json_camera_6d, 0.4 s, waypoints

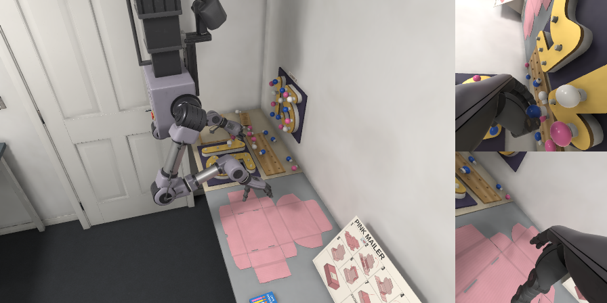R 133 209 1512, 6 84 54, 92 -25 29, 96, tips 15 -12 123, 26 105 124, 5 106 125, -16 106 122, -40 102 103. L 78 -100 1993, 50 25 83, -73 -41 56, 23, tips 15 -29 124, 22 -66 125, 5 -66 125, -12 -43 56, -28 -40 51. Base. Camera 2082, -2 -78 -63
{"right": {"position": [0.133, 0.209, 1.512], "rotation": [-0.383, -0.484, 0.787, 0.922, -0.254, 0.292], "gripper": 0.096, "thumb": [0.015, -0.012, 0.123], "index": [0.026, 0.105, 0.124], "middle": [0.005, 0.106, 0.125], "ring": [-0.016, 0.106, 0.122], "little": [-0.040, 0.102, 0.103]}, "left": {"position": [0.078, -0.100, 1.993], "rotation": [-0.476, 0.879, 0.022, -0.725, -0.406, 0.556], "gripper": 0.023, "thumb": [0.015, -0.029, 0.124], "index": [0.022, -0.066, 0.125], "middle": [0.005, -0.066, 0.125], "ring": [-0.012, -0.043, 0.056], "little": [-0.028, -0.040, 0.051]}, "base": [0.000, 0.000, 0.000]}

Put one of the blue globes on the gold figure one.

{"right": {"position": [0.133, 0.208, 1.512], "rotation": [-0.383, -0.484, 0.787, 0.922, -0.254, 0.292], "gripper": 0.096, "thumb": [0.015, -0.012, 0.123], "index": [0.026, 0.105, 0.124], "middle": [0.005, 0.106, 0.125], "ring": [-0.016, 0.106, 0.122], "little": [-0.040, 0.102, 0.103]}, "left": {"position": [0.079, -0.081, 1.986], "rotation": [-0.446, 0.884, 0.137, -0.704, -0.441, 0.557], "gripper": 0.008, "thumb": [0.017, -0.047, 0.119], "index": [0.021, -0.058, 0.123], "middle": [0.005, -0.056, 0.121], "ring": [-0.012, -0.043, 0.056], "little": [-0.028, -0.040, 0.051]}, "base": [0.000, 0.000, 0.000]}
